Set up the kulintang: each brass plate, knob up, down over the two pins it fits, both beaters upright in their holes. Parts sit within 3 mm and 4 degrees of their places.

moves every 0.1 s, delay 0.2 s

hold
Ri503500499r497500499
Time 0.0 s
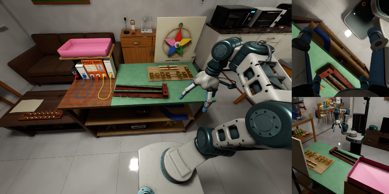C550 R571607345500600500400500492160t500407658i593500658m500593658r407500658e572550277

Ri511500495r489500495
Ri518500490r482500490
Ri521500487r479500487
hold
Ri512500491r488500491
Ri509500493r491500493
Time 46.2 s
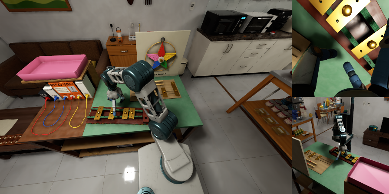C550 R446660378498600505400498497028t500477658i624500638m500524657r376500638e494560332

R549501527500499499500
R548501527500498499500
R548501527
R549501527501499500500
R549501526501499500500
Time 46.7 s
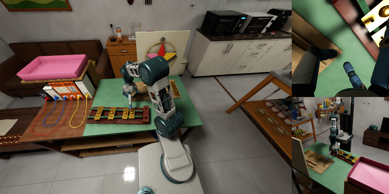C550 R472661393499600504400499494028t500477658i624500638m500524657r376500638e509559339

R549501526500499499500
R548501527500499499500
R548502527500498499500
R548501526
R543503523
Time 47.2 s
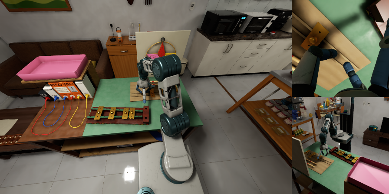C550 R499661407499600505400500491028t500477658i624500638m500524657r376500638e522561346

R535506519501499500500
R520510511
R508512505
R501509501
hold
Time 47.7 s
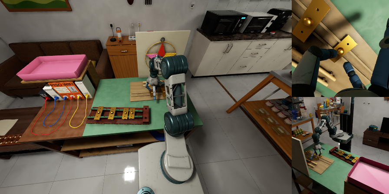C550 R514665416499600505401500490028t500477658i624500638m500524657r376500638e529564351

hold
hold
R499505500
R500511500
R500514500
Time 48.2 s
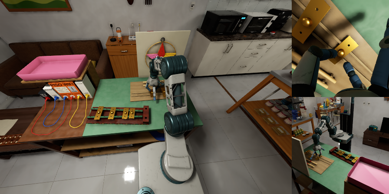C550 R514667416499600506400500490028t500477658i624500638m500524657r376500638e529565352

R500514500
R500513500
R500510500
R500506499
hold
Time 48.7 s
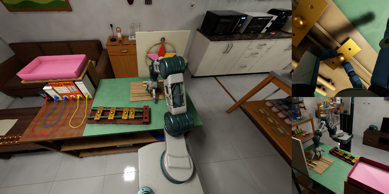C550 R514674416499600505400500490028t500477658i624500638m500524657r376500638e528567354

hold
hold
Rt500505500m500496501
Rm500496500
Rt500506500m500495500
R500501500499500500500t500506500m500494500
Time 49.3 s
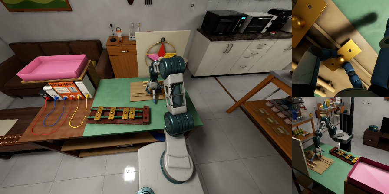C550 R514674415499600506400500490025t500479658i624500638m500523658r376500638e528567355

Rt500504498i499500501m500493497
Rt500508495i494500505m500486493r503500503
Rt500512492i493500506m500480489r507500506
R501501500i493500506r507500506
R501500500i493500505r507500506
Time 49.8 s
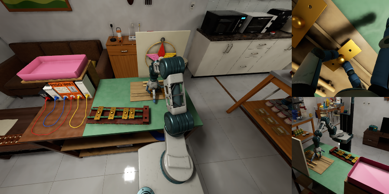C550 R514674415499600505400500490022t500481658i621500640m500521658r378500640e528568355

Ri493500505r507500505
R500497500i493500505r507500505
R500490500i493500505r507500505
R499481500i493500505r507500505
R497473498i493500504r506500504
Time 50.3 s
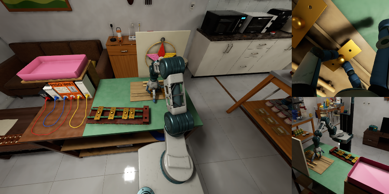C550 R514673415499600505400500490022t500481657i611500648m500522658r389500648e528567354

R492468494i494500504r502500501
R481474484500501500500i495500502r499500499
R470485474500502500500i496500502r500500499
R463494468i498500501r502500501
R460497465500502500500i496500502r505500503
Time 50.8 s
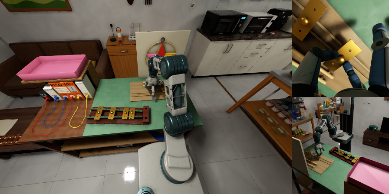C550 R508660411499600505400500491022t500481657i602500654m500522658r393500652e526560345

R460498464i497500501r506500503
R459499464499502500500
R459499465499502500500
R460499465499502500500r503500501
R460498465500502500500
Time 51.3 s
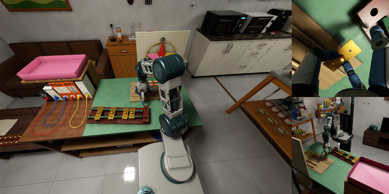C550 R487659392500600505400500495022t500481657i598500656m500522658r400500655e516556334

R459498465500502500500
R459499464
R459499464499501500500
R459498465500502500500
R460498466500502500500
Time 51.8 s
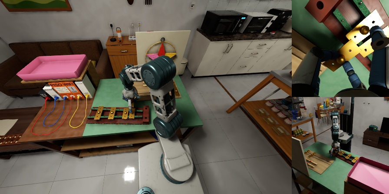C550 R467659375500600505400500498022t500481657i597500656m500522658r403500656e508554327

R463499468
R469500473499501501500
R480504482
R491507491500501500500
R498506498
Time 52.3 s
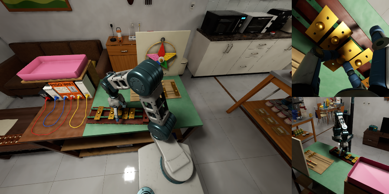C550 R446659356500600505400500501022t500481657i598500656m500522658r403500656e496555320

hold
hold
hold
hold
R501503500499499502500
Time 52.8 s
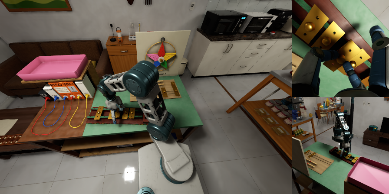C550 R444661355500600505400500502022t500481657i598500656m500522658r403500656e494555320

R502507500
R503509500499500502500
R501509500
R501509500
R500509500
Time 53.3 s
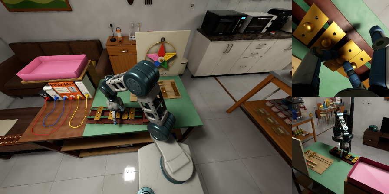C550 R445664355498600504400498501022t500481657i598500656m500522658r403500656e495556321

R500505500
R500501500
hold
hold
Rt500511495i502500499m500482491r498500499
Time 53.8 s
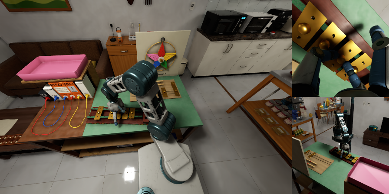C550 R445667355498600504400497501022t500481657i598500656m500522658r403500656e493556322

Rt500505497i512500494m500490494r488500494
Rt500498499i518500489m500499498r481500489
Rt500495500i519500487m500502499r480500487
Ri516500489m500503500r486500490
Rt500497501i511500491r490500491
R500496500i506500495
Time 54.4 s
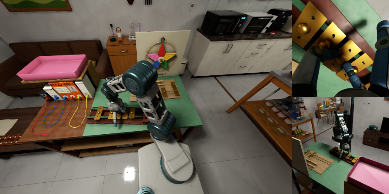C550 R445667355498600504400498501026t500478657i616500645m500522657r384500645e494556322

R500488500
R506482504
R515482509500499499500
R526488517
R537495524500499500500
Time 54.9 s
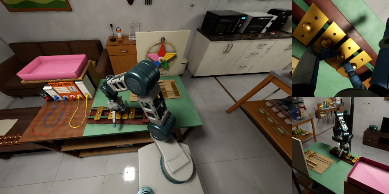C550 R446662356497600504400497501030t500476657i624500638m500524657r376500638e496555321

R544500528500499500500
R545501529501498500500
R544502528
R545502528500499499500
R545501529500499499500
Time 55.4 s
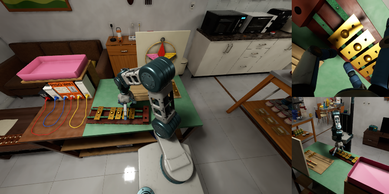C550 R465659368498600505400498499030t500476657i624500638m500524657r376500638e509553324

R545501529501499499500
R545501528501499499500
R545502528500498500500
R545502529
R545501529501499499500
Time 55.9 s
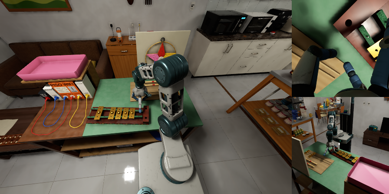C550 R491660385499600505400499496030t500476657i624500638m500524657r376500638e523554332

R544501529501499499500
R544501529501499500500
R545502529501499500500
R545501528501499499500
R544501528501499499500
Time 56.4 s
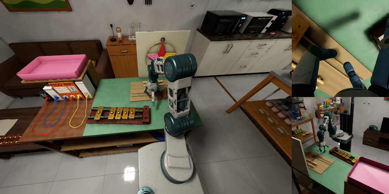C550 R516661401498600505400499493030t500476657i624500638m500524657r376500638e534557340

R544502529501499500500
R542503527501499500500
R536505522
R524508515501499499500
R511511508
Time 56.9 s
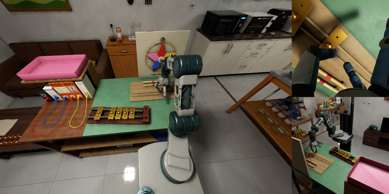C550 R537662414499600506400499491030t500476657i624500638m500524657r376500638e542562348

R503510503
R500506500
hold
hold
hold
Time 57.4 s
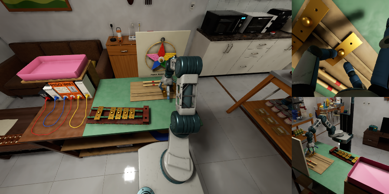C550 R544667419499600507401500490030t500476657i624500638m500524657r376500638e545565352

R500505499499500500500
R500510499
R500513500499500500500
R500514500
R500512500
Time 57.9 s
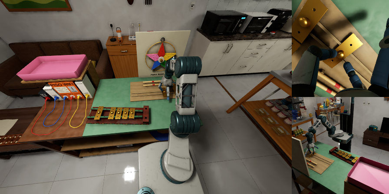C550 R543670418500600505400500490030t500476657i624500638m500524657r376500638e545566354

R500510499
R500505500
R500502500
hold
hold
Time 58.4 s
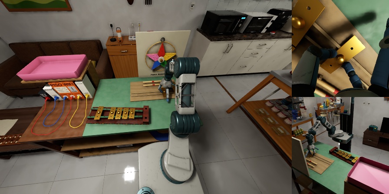C550 R543675418500600505400500490030t500476657i624500638m500524657r376500638e545568356

Rt500505500m500496500
hold
Rt500505500m500495500
Rt500505500m500495500
Rt500501499m500499499
Rt500505497i498500502m500492496r501500501
Rt500510494i493500506m500485492r505500504
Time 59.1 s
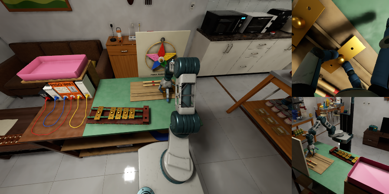C550 R544674418500600506400500490022t500481658i624500638m500521658r376500638e545568356

Rt500513494m500481491r507500506
Ri493500505r507500506
R500500500i493500505r507500505
Ri493500505m500481490r507500505
R500499500t500512494i493500505r507500505
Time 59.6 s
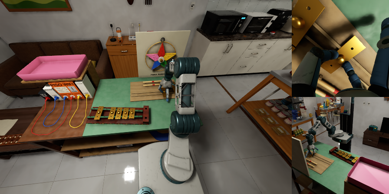C550 R543674418499600505400500490022t500480657i616500644m500521658r383500644e545568356

R500497500i493500505r507500505
R500489500i493500504r507500505
R499480500i493500504r507500504
R496472499i493500504r504500502
R490468496i493500504
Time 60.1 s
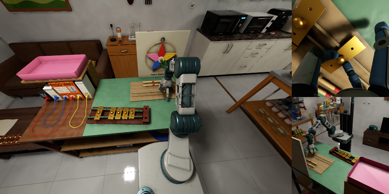C550 R543670418499600505400500490022t500481657i605500652m500521658r394500652e545566354

R476475490r503500501
R463486485499501500500r504500502
R454495482
R450498480500501500500i499500500r504500502
R450499478500501500500
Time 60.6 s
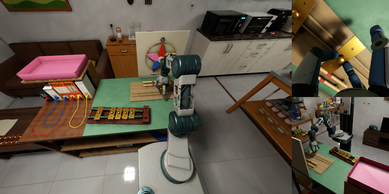C550 R529660412500600505400500491022t500481657i598500656m500521658r400500655e538560346

R449499479
R449499480499501500500
R449499479
R450499479500501500500
R450499479500501501500
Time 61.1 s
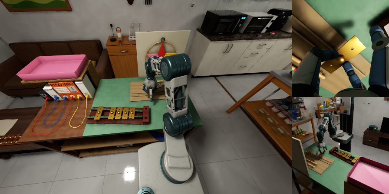C550 R504660402500600505400500493022t500481657i597500656m500521658r402500656e527558341

R449499480500501501500
R449499479500501500500
R449498479500501500500
R450498479
R450499479500501501500
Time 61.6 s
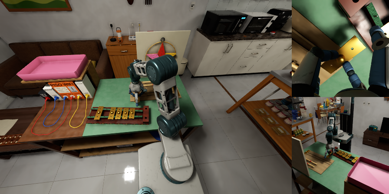C550 R477659391500600505400500495022t500481657i597500656m500521658r402500656e513557336

R450499480
R449499480500501500500
R449499479
R449499479500501500500
R450499479
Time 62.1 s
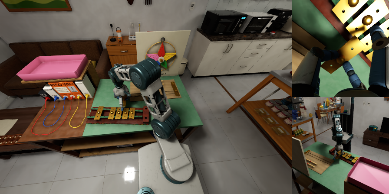C550 R447659379500600505400500497022t500481657i597500656m500521658r402500656e494560332

R450499480500501501500
R450499479500501501500
R450499479500501501500
R450499479500501500500
R450499480500501500500
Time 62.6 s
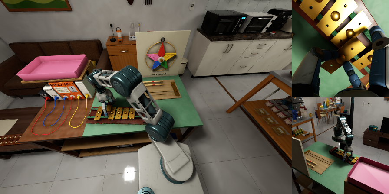C550 R419659367500600505400500499022t500481657i597500656m500521658r402500656e476567328

R450499480
R454499482501501501500
R461500484
R475504489500501501500
R488507495
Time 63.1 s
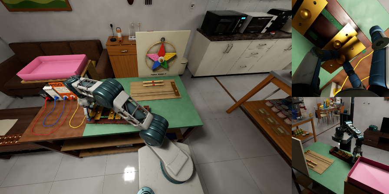C550 R394658357500600505400500501022t500481657i597500656m500521658r402500656e458579322

R496505499
R499501500
hold
hold
hold
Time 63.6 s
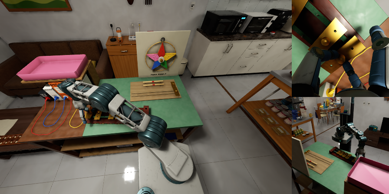C550 R391661356500600505400500502022t500481657i597500656m500521658r402500656e455582321

hold
R502503500
R503507501
R502509501500499501500
R501509500
R501509499
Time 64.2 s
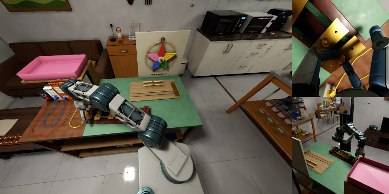C550 R392663356499600505400499501022t500481657i597500656m500521658r402500656e455582322

R500509500
R500505500
hold
hold
Rt500511494i503500499m500483491r498500499
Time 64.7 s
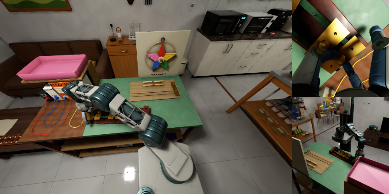C550 R392667356499600505400499501022t500481657i597500656m500522658r402500656e455582322

Rt500505497i512500493m500490495r488500493
Rt500498500i515500491m500499499r482500489
Rt500496501i519500488m500502500r481500488
Rt500495501i517500488m500503500r483500488
Rt500497500i512500491
R500496500t500499500m500501500
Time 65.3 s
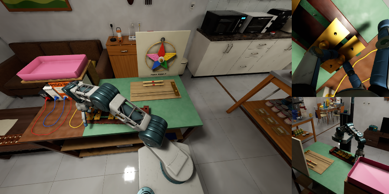C550 R392667356499600505400499501025t500478657i615500645m500522657r384500645e455582322

R501487500
R507481503
R518482507
R532488512499500499500
R544495515
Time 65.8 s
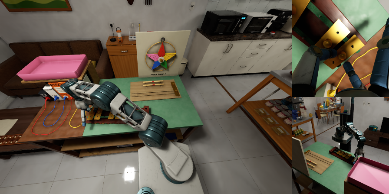C550 R394661357498600505400498501029t500476658i624500639m500524657r376500639e457580322

R550499518499499500500
R552500518
R552500518
R552501518500499499500
R552501519
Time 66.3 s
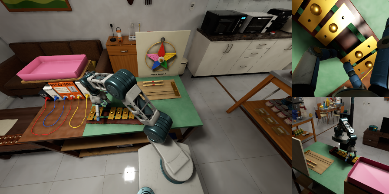C550 R418659366498600504400498500029t500476658i624500639m500524657r376500638e474568327

R552500519499499499500
R551500519
R551501519499499500500
R552501519
R553500518500499499500
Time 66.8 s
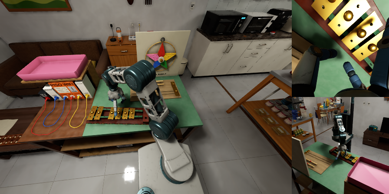C550 R449660377499600504400499498029t500476658i624500639m500524657r376500638e496560332

R551500518
R551501518
R552501519499499500500
R552500519
R551500519
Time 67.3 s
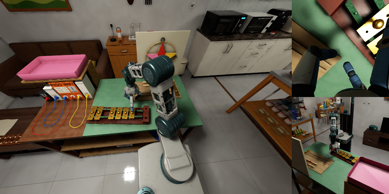C550 R474660386499600503400499496029t500476658i624500639m500524657r376500638e509557334

R551501519500500499500
R552501519500499499500
R552501518
R552501518
R551501519500499500500
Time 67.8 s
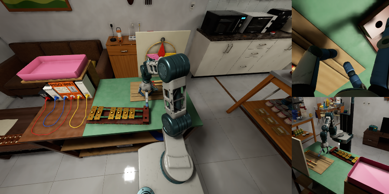C550 R502661396499600503400499495029t500476658i624500639m500524657r376500638e524556338

R551500519
R552500519500499499500
R552501518
R551501518
R551501519500499500500
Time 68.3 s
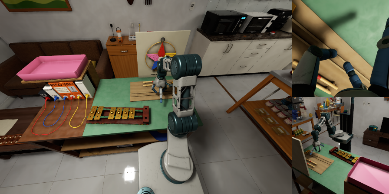C550 R532661407500600502400500493029t500476658i624500639m500524657r376500638e540559344

R551501519
R552501519
R552501518
R548502517500499499500
R541504515
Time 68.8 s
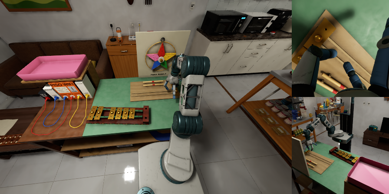C550 R560661417499600502400499492029t500476658i624500639m500524657r376500638e554565351

R528507511
R515512505
R504511502
hold
R499501500
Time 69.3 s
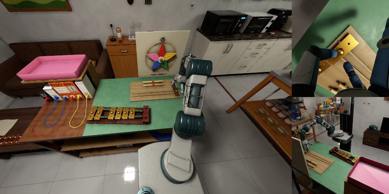C550 R573666421500600501400500491029t500476658i624500639m500524657r376500638e561571356

hold
hold
R500505499
R500511499500499500500
R500514500
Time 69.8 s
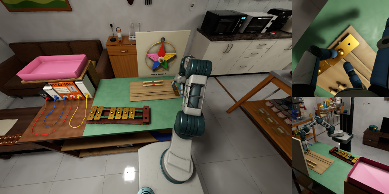C550 R573667422500600502400500491029t500476658i624500639m500524657r376500638e561571356

R500514500
R500513500
R500511500
R500506500
hold
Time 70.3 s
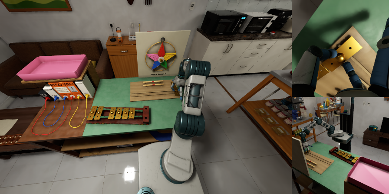C550 R573674421500600501401500490029t500476658i624500639m500524657r376500638e561574358

hold
Rt500505500m500495500
hold
Rt500506500m500495500
Rm500498500
Rt500505498m500493497r501500500
